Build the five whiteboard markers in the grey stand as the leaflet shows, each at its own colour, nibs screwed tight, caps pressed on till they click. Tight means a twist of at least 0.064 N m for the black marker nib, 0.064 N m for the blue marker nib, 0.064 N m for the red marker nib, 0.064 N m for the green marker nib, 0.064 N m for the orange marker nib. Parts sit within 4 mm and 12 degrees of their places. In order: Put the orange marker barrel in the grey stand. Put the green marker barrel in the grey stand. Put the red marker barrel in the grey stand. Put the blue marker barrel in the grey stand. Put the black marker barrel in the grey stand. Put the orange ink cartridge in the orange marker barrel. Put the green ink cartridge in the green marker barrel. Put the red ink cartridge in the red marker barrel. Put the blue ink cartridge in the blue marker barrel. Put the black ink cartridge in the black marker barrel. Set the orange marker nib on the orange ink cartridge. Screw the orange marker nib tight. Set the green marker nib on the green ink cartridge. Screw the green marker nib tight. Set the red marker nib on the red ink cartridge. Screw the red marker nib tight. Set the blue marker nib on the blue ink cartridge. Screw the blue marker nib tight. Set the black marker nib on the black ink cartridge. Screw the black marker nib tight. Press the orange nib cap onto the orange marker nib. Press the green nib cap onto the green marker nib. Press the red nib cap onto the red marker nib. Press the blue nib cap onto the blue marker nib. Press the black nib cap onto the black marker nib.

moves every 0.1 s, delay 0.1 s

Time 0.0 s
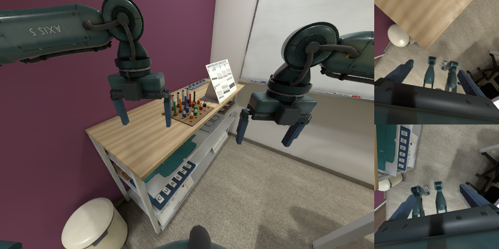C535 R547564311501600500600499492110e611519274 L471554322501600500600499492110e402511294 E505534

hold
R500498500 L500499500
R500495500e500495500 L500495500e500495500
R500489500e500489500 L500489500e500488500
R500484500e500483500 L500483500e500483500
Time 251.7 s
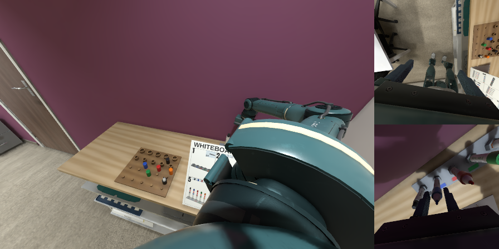C536 R578631391500600500586500449034e593555320 L404555257501600500561499579110e390511184 E448536

R500500500500447499500
R500500500501447500500
R500500500501446500500e501502498
R500500500500447500500
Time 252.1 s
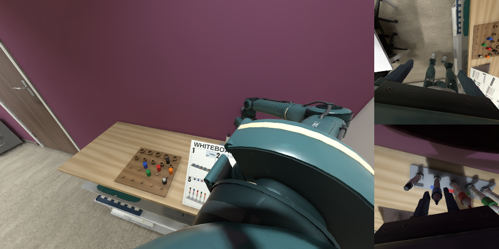C536 R578631391500600500596500527034e593554320 L404555257501600500561499579110e390511184 E448536

R500500500500447499500
R500500500500446499500
R500500500501446500500e501502498
R500500500501447500500
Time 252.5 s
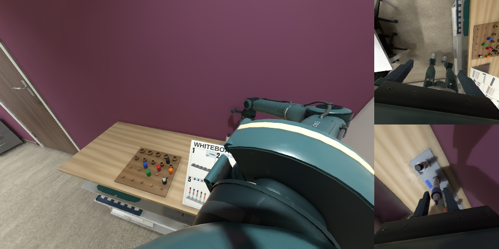C536 R578631391500600500548500588034e592554320 L404555257501600500561499579110e390511184 E448536

R500500500500447500500
R500500500500450500500
R500500500500469500500
R500500500500489500500
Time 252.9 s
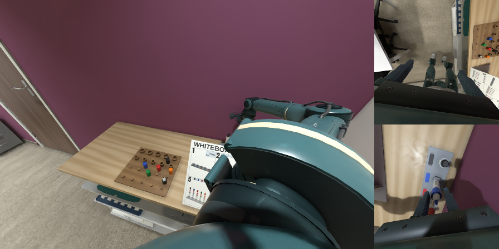C536 R578631391500600500472500596034e592554320 L404555257501600500561499579110e390511184 E448536

hold
R500500500500500500486
hold
hold
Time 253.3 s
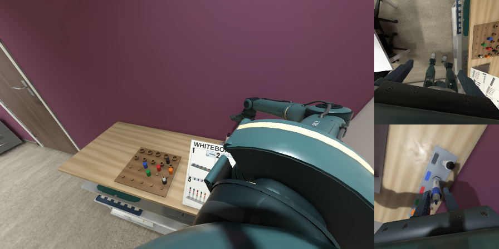C536 R578631391500600500462500593034e592554320 L404555257501600500561499579110e390511184 E448536

hold
R500500500500504500500
R500500500500523500495e501503497
R500500500500542500500
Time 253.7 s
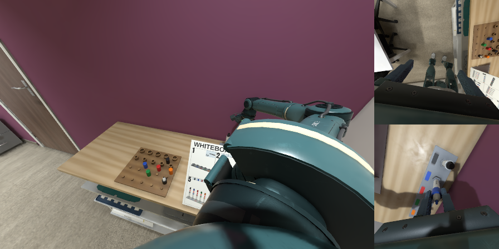C536 R578631391500600500464500593024e592554320 L404555257501600500561499579110e390511184 E448536

R500500500500551500500
R500500500499553500500e499501501
R500500500499554500500
R500501500499554500500
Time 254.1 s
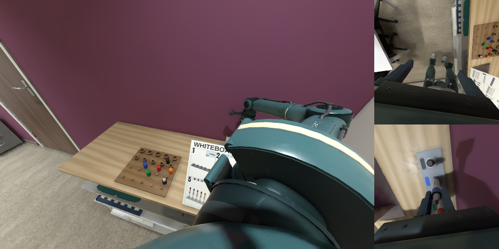C536 R578631391500600500533500594024e593555320 L405555257501600500561499579110e390511184 E448536

R500501499500553501500
R500501499500553501500e501502499
R500501500499554501500
R500501500499554501500
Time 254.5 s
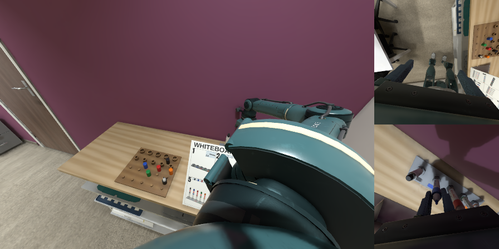C536 R579632391500600501591499542024e593555320 L404555257501600500561499579110e390511184 E448536

R499501500499553500500e499501501
R499501500499553500500
R500501500500553501500
R500501500500554501500e501502498
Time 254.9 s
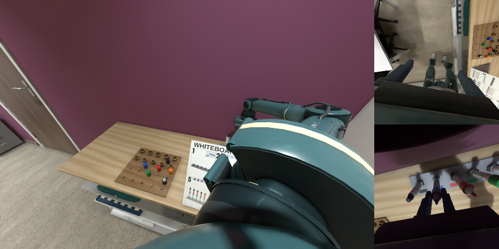C536 R579632391501600500593499463024e592555321 L404555257501600500561499579110e390511184 E448536

R499501500500554501500
R499501500500553501500
R499501500500553501500
R500501500500554501500e500502500
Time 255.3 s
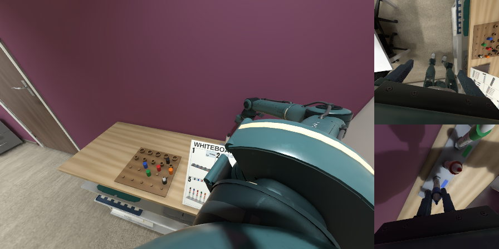C536 R579631391501600500538500408024e593555320 L404555257501600500561499579110e390511184 E448536

R500501501500554501500
R500501500500550501500
R499501500500531500500
hold
